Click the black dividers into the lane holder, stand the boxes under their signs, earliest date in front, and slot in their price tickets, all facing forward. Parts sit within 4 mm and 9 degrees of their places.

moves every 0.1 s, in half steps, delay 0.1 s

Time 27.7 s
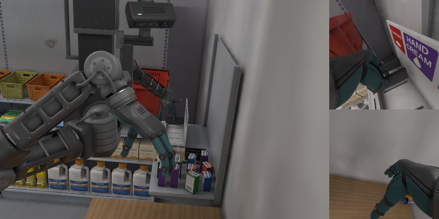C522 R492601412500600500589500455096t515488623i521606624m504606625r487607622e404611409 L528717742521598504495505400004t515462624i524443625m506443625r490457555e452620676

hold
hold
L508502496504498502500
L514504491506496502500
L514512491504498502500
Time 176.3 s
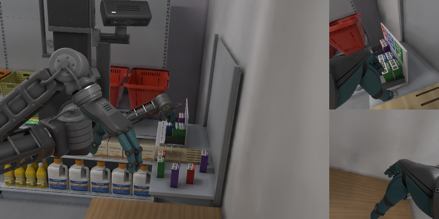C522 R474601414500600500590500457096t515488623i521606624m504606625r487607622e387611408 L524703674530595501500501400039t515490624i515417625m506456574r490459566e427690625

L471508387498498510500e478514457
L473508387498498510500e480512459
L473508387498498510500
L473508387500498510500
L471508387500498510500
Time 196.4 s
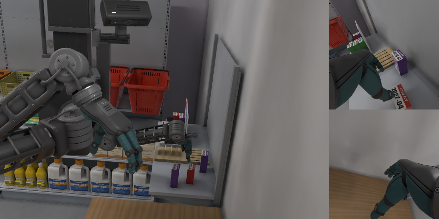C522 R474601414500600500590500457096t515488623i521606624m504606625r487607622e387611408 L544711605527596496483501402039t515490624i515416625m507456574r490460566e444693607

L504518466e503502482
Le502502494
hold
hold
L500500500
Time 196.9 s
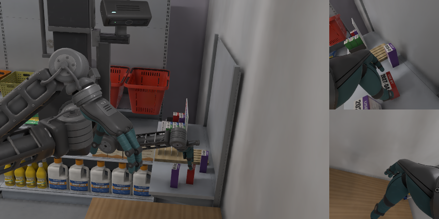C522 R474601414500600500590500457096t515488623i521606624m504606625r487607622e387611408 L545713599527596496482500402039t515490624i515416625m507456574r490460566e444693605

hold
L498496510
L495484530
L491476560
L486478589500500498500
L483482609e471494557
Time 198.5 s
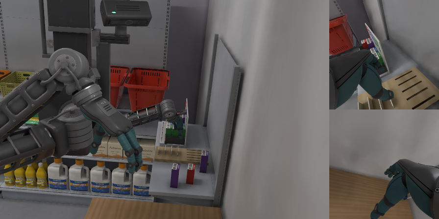C522 R474601414500600500590500457096t515488623i521606624m504606625r487607622e387611408 L534704666532594496487500401039t515490624i515416625m507456574r490460566e427685635

L485494617500496496500e492480534
L487494619502496496500e498478534
L487496617502496496500e501478532
L489496617500496496500e507478532
L489498617500496496500e512476534
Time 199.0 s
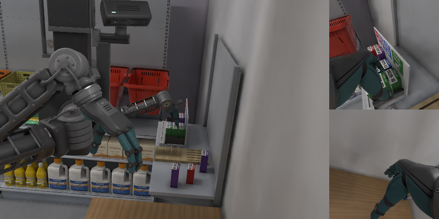C522 R474601414500600500590500457096t515488623i521606624m504606625r487607622e387611408 L531702693536593497489501401039t515490624i515416625m507456574r490460566e426681642

L491498619500496496500e516474535
L491500617502496496500e522470535
L493504616502496496500
L495508616
L501514616500498496500
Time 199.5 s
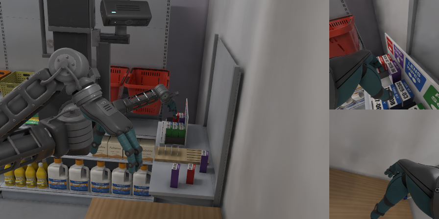C522 R474601414500600500590500457096t515488623i521606624m504606625r487607622e387611408 L529702724539592498493501400039t515490624i515416625m507456574r490460566e431673651

L509518616500498496500
L515522601
L513526575502498498500
L510526546
L505518520
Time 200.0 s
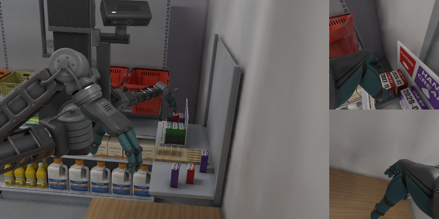C522 R475601414500600500590500457096t515488623i521606624m504606625r487607622e387611408 L530707752542591498494500400039t515490624i515416625m507456574r490460566e449660659

hold
hold
hold
hold
hold
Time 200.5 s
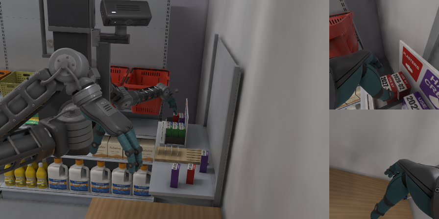C522 R474601414500600500590500457096t515488623i521606624m504606625r487607622e387611408 L531709753542591498494501400039t515490624i515416625m507456574r490460566e450659660

L500502498
hold
hold
hold
L502514500
L502530500
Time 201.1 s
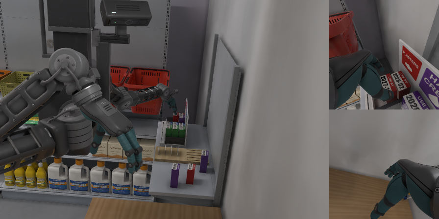C522 R474601414500600500590500457096t515488623i521606624m504606625r487607622e387611408 L531709753542591498494501400039t515490624i515416625m507456574r490460566e450659659

L502538500
L502532502
L500518502
hold
hold
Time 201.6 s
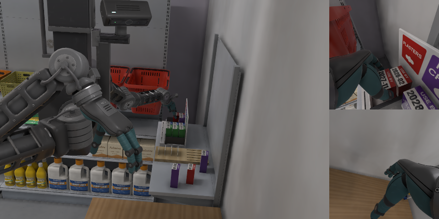C522 R474601414500600500590500457096t515488623i521606624m504606625r487607622e387611408 L531716753542591498494501400039t515490624i515416625m507456574r490460566e453659659

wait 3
Lt500496500i500505500
hold
Lt500496500i500505500
Lt500501500i500505500
Li500502500
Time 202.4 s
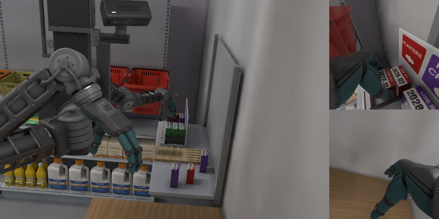C522 R474601414500600500590500457096t515488623i521606624m504606625r487607622e387611408 L531716753542591498494501400035t515489625i514422625m507456574r490460566e453659659

Lt501496500i501504500
Lt500489499i501507499m500500497r500500498
Lt500486499i501510499r500500497
L500496500m500500497
L500488500t501487498i501512498m500500497r500500497
L500484500t501488499i501513498m500500497r500500497
Lm500500497
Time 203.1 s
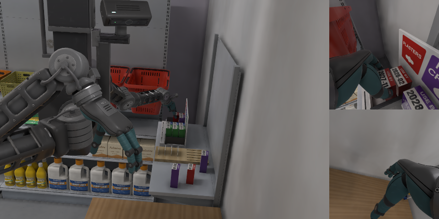C522 R474601414500600500590500457096t515488623i521606624m504606625r487607622e387611408 L531715753542591498494501400032t515486624i515423625m507456570r490460562e453659659

Lm500500497r500499497
hold
Lm500500497r500499497
hold
hold
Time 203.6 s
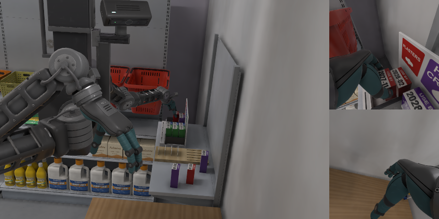C522 R474601414500600500590500457096t515488623i521606624m504606625r487607622e387611408 L531714753542591498494501400032t515486624i514423625m507456566r490458558e452659659

L500498502m500499498r500499499
hold
hold
hold
L500510496
L498518492
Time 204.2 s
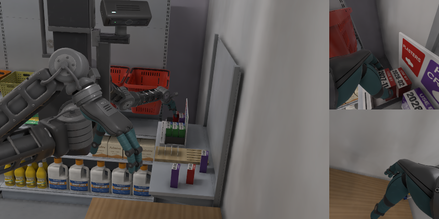C522 R474601414500600500590500457096t515488623i521606624m504606625r487607622e387611408 L531714753542591498494501400032t515487625i514423625m507455563r490457556e453659659

L498516492
L498506496
hold
hold
hold
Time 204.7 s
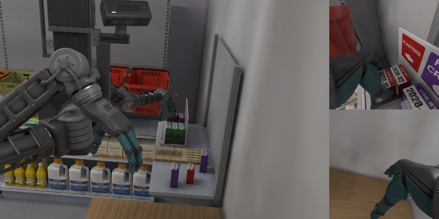C522 R474601414500600500590500457096t515488623i521606624m504606625r487607622e387611408 L531716752542591498494501400032t515487625i514423625m507455563r490457556e452660658

hold
L502502498
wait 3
Lt500494499i501506499
Lt500501500i500501500
Lt500502500i500498500
Lt500504500i500496500
Lt500504500i500496500
L500500500t500503500i500497500
Lt500501500i500497500m500501505r500501504
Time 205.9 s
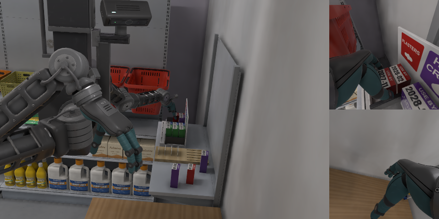C522 R474601414500600500590500457096t515488623i521606624m504606625r487607622e387611408 L531717752542591498494501400040t515492624i514418625m507455563r490457556e452660658

Lt500499500m500501506r500501505
L500488500m500500506r500501505
L500464500m500500506r500501505
L496452490m500500505r500501505
L491456468m500500504
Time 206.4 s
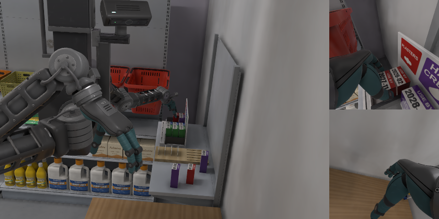C522 R474601414500600500590500457096t515488623i521606624m504606625r487607622e387611408 L531712752542591499494501400040t515491624i514416625m507456571r490459563e451661658

L487470437
L486476409e423548477
L487478392e425546469
L491482386500502502500e438542465
L499488384e456538464
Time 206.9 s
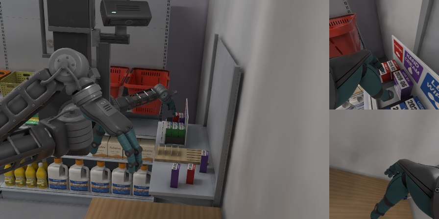C522 R474601414500600500590500457096t515488623i521606624m504606625r487607622e387611408 L528704732542591499494501400040t515491624i514416625m507456574r490460566e435670654

L507492382498502504500
L511494381498504504500
L513496383498504504500
L515500383498504504500e489524468
L515502383500504504500e493520470
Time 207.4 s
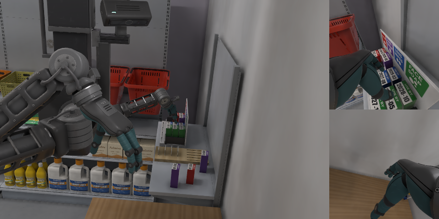C522 R474601414500600500590500457096t515488623i521606624m504606625r487607622e387611408 L530702702539592498492501400040t515491624i514416625m507456574r490460566e426679644

L515502383500504504500e497520470
L517504383498504504500e503520468
L517506383498504504500e509520468
L517506385500504504500e513518467
L517508385500504504500e517518467
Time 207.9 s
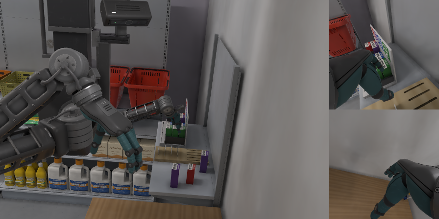C522 R474601414500600500590500457096t515488623i521606624m504606625r487607622e387611408 L534703672535593497489501401040t515491624i514416625m507456574r490460566e426684636

L519508385500504504500
L519510385500504504500
L519510385500504504500
L517510385498504504500e528514461
L519512385498504504500e532512461
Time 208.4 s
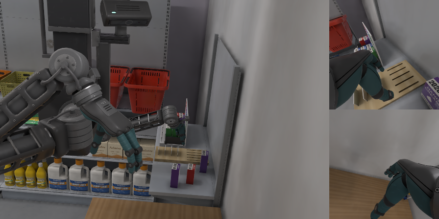C522 R474601414500600500590500457096t515488623i521606624m504606625r487607622e387611408 L539706639532595496486501401040t515491624i514416625m507456574r490460566e433690624

L519512385500504504500e534512456
L519514383500504504500e536512450
L517514385500504504500e534510446
L517516387500504504500e534506444
L516520401e528504451
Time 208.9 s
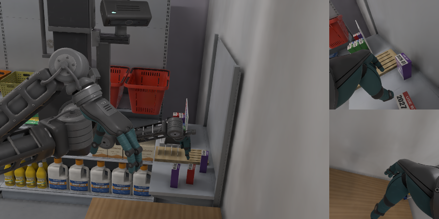C522 R474601414500600500590500457096t515488623i521606624m504606625r487607622e387611408 L543710610528596496483501402040t515491624i514416625m507456574r490460566e441693612

L511524425
L506520456
L503512482
L502504496
hold
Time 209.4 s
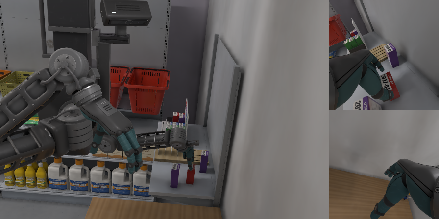C522 R474601414500600500590500457096t515488623i521606624m504606625r487607622e387611408 L545714599528596496482501402040t515491624i514416625m507456574r490460566e444693606

hold
hold
hold
L498500502
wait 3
L502514502
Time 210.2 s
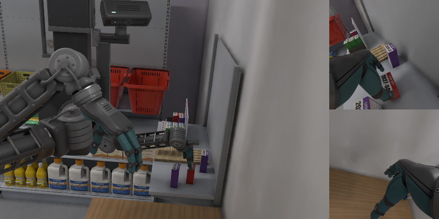C522 R474601414500600500590500457096t515488623i521606624m504606625r487607622e387611408 L545714599528596495482501402040t515491624i514416625m507456574r490460566e444693606

L502528502500498500500
L500536502e501498516
L500532500e503496530
L500518502e505496524
hold
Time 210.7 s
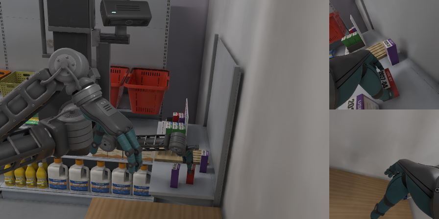C522 R474601414500600500590500457096t515488623i521606624m504606625r487607622e387611408 L545720600528596496483501401040t515491624i514416625m507456574r490460566e443693609

L500500498
hold
Lt500495500i500505500
hold
Li500505500
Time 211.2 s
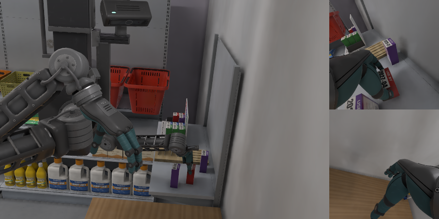C522 R474601414500600500590500457096t515488623i521606624m504606625r487607622e387611408 L545721600528596496483500401036t515488624i514419625m507456574r490460566e444693610

Lt500501500i500501500
Lt500497500i501504500
Lt501492499i502508499m500500497r500500497
L500498500t501488499i501511499
L500482504m500500497r500500497
L499464514t501488499i501512499m500500497r500500497
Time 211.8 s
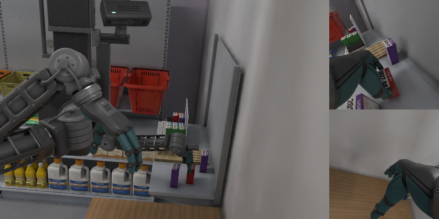C522 R474601414500600500590500457096t515488623i521606624m504606625r487607622e387611408 L545719600528596496483500401032t515486624i515422625m507456571r490459563e444693610

L492452544m500500497
L483452575m500500497r500500497
L476456595t501488498m500500497r500499497e477490557
L475458603e473486561
L477458609500498500500m500500497r500499497e473484557
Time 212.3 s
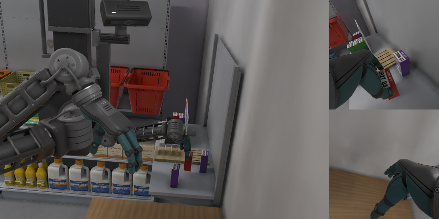C522 R474601414500600500590500457096t515488623i521606624m504606625r487607622e387611408 L541708618528596496483500401032t515486624i515422626m507456566r490459558e439691621

L475458609500496500500e472482551
L475460609e474482549
L475460609502496500500t501488499m500499498r500499499e474480547
L477462609e476480545
L475462609500496500500e478478543
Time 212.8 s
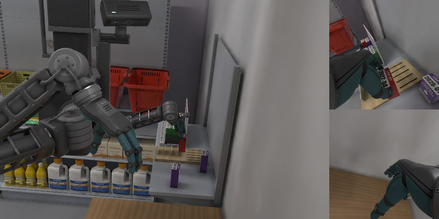C522 R474601414500600500590500457096t515488623i521606624m504606625r487607622e387611408 L535698643528596497486501401032t515486624i515422626m507455563r490458556e434687631

L475464611500496500500
L475466611
L475470611502496500500
L475472611
L475476613500496500500e488476535
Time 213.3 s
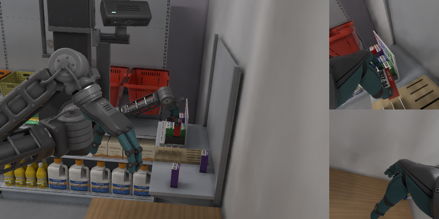C522 R474601414500600500590500457096t515488623i521606624m504606625r487607622e387611408 L528690672528596498488501401032t515486624i515422626m507455563r490457556e428682640

L475482615500496500500e490474535
L475488615502496500500e491476530
L475496613502496500500e495478524
L475504613500496500500e499480524
L477508615500496500500e503478524
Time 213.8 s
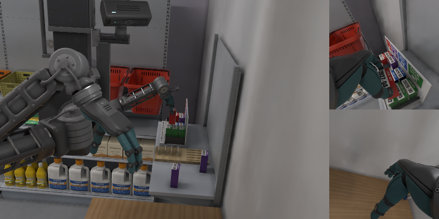C522 R474601414500600500590500457096t515488623i521606624m504606625r487607622e387611408 L522686701528596498491501400032t515486624i515422626m507455563r490457556e425676648

L477512615502496500500e505478526
L479518615502496500500e509476526
L481526613502496500500e517474525
L489532611502496500500e525470527
L501542606
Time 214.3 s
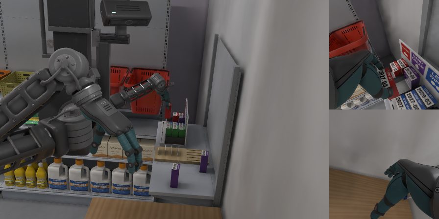C522 R474601414500600500590500457096t515488623i521606624m504606625r487607622e387611408 L516691731528596499494501400032t515486624i515422626m507455563r490457556e428670655

L511552602502498500500
L516554579
L515550555
L509532528
hold
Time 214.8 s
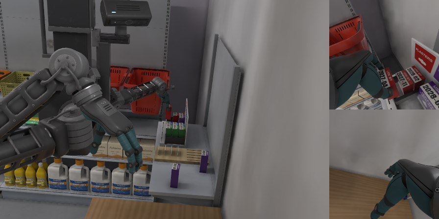C522 R474601414500600500590500457096t515488623i521606624m504606625r487607622e387611408 L518703752528596500496501400032t515486624i515422626m507455563r490457556e439662660

hold
hold
L502502500
hold
L506510500500498500500
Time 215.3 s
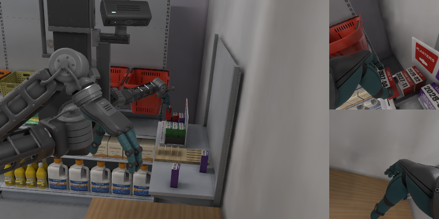C522 R474601414500600500590500457096t515488623i521606624m504606625r487607622e387611408 L518704752528596500496501400032t515486624i515422626m507455563r490457556e441662660

L514526499t502488499i500512498
L518542499
L512550501
L504548502
L500538502
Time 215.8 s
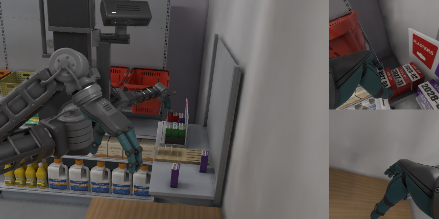C522 R474601414500600500590500457096t515488623i521606624m504606625r487607622e387611408 L521713752528596500497501400032t517486624i514423625m507455563r490457556e446662659

L498524502
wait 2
Lt499488499
hold
Lt499494500i501505500
Lt501500500i500499500
Lt500502500i500498500
Lt500504500i500496500
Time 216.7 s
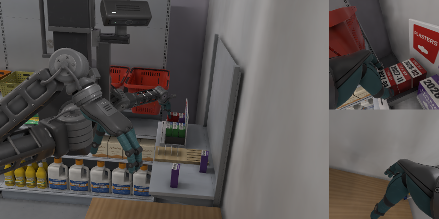C522 R474601414500600500590500457096t515488623i521606624m504606625r487607622e387611408 L521716753528596501497502400034t517488625i514422625m507455563r490457556e447662659

Lt500504500i500496500
hold
Lt499500500i500497500m500501505r500502504
Lm500501506r500503506
L500488500t498499500m500500506r501502507
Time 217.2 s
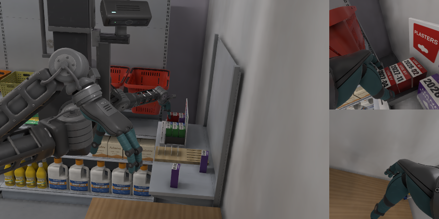C522 R474601414500600500590500457096t515488623i521606624m504606625r487607622e387611408 L521717753528596500497501400040t517491625i514417625m507456566r490459558e447662659

L500466500i501500500m500500506r500500506
L502452490m500501505
L503456472
L505468442m500500502r500500501
L508476414
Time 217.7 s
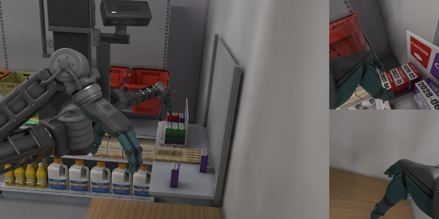C522 R474601414500600500590500457096t515488623i521606624m504606625r487607622e387611408 L522708749528596501497502400039t515490625i515416625m507457573r490459565e443663659

L511482395e453540472
L513484389e459536470
L513486389498502500500e467534469
L515490387e472534467
L515494387498504500500
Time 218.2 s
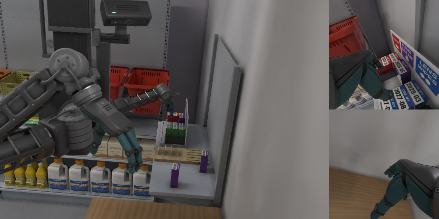C522 R474601414500600500590500457096t515488623i521606624m504606625r487607622e387611408 L525703722528596501496502400039t515490625i515416625m507456574r490460566e432673652

L517496387498504500500
L515498387498504500500
L517500387498504500500
L517502389e495520470
L519502389500504500500e499518474
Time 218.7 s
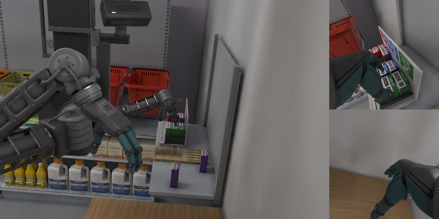C522 R474601414500600500590500457096t515488623i521606624m504606625r487607622e387611408 L529702693528596499493501400039t515490625i515416625m507456574r490460566e428681642

L525502391500504500500e509518472
L531502390498504500500e521518469
L541502394498504500500
L547504398500504500500
L554504401500504500500
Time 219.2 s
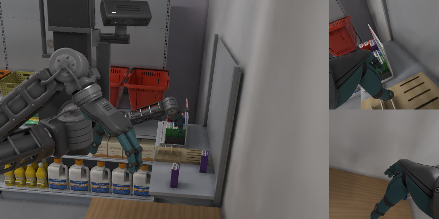C522 R474601414500600500590500457096t515488623i521606624m504606625r487607622e387611408 L537703665528596498490501400039t515490625i515416625m507456574r490460566e432685635

L560504405498504502500
L564504407498504502500e565504467
L566506409500504500500
L566508411500504500500
L568510411
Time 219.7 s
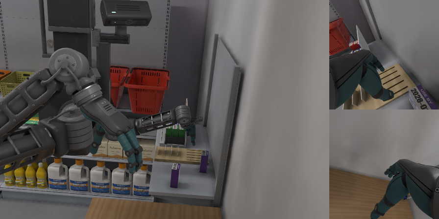C522 R474601414500600500590500457096t515488623i521606624m504606625r487607622e387611408 L553705641528596497487501401039t515490625i515416625m507456574r490460566e447687626

L559512423
L542518444500502498500
L523518469
L509510488
hold
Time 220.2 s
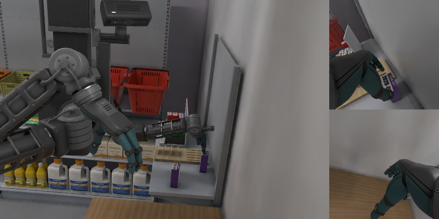C522 R474601414500600500590500457096t515488623i521606624m504606625r487607622e387611408 L564708627528596497486501401039t515490625i515416625m507456574r490460566e459687616

hold
hold
L500516502
L500532504
L500538504
L500532502e494502506
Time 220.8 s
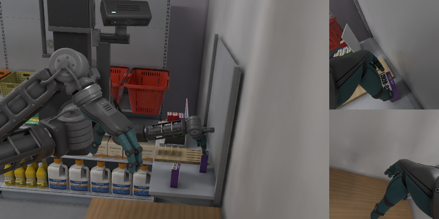C522 R475601414500600500590500457096t515488623i521606624m504606625r487607622e387611408 L564711627528596497486501401039t515490625i515416625m507456574r490460566e458687615

L500518500e496500506
hold
L500500500
hold
Lt500496500i500505500
hold
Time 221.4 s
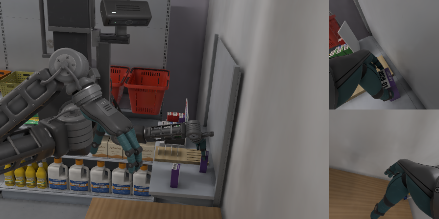C522 R474601414500600500590500457096t515488623i521606624m504606625r487607622e387611408 L564716627528596497486501401039t515490625i515416625m507456574r490460566e457687616

Li500505500
Lt500501500i500505500
L500500500t500501500i500501500
Lt500495500i500504500m500500499
Lt501489499i501507499m500500497r500500497
Lt501487499i501510499
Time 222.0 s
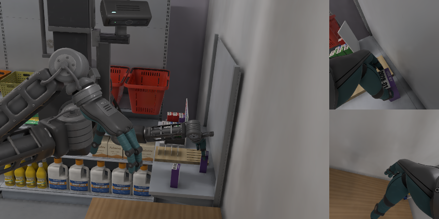C522 R474601414500600500590500457096t515488623i521606624m504606625r487607622e387611408 L564716627528596497486501401035t515489625i515422625m507456574r490460566e457687616

L500496500m500500497r500500497
L496478502t501487498i501513498m500500497r500500497
L490454506m500500497
L473436523m500500497r500500497
L456428542t500488499m500500497r500499497
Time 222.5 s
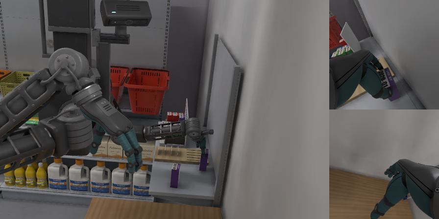C522 R474601414500600500590500457096t515488623i521606624m504606625r487607622e387611408 L563711627528596496486501401031t515486624i515423625m507456569r490459561e457687617

L443434563
L439444575m500500497r500499498
L440456587500498502500e456492552
L442462591m500499497r500499498e456490552
L444464595500498500500e456488548
